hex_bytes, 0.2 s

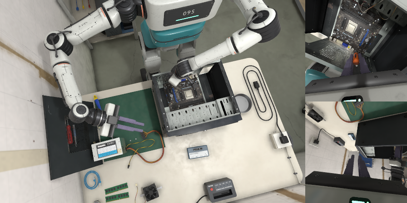R -62 782 64, 83 53 -16, 19 0 98, 16. L 120 951 348, -4 98 17, -64 11 -76, 20. Base. Camera 1802, -1 97 22, 100 1 0

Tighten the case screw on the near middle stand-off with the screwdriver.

800800800800800800E0A8287F27FA80580389DFFF800800800
